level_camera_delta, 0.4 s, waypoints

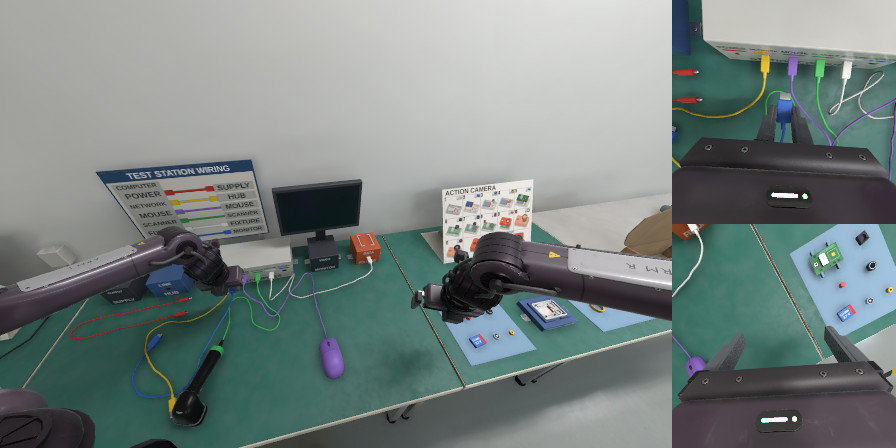R 262 532 308, 8 94 34, 98 0 -22, 110. L -328 605 422, -6 94 33, 98 0 18, 19. Base. Camera 710, 0 63 77, 100 0 0

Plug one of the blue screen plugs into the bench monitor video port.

R500500500 L613506531500499500481 B500500500
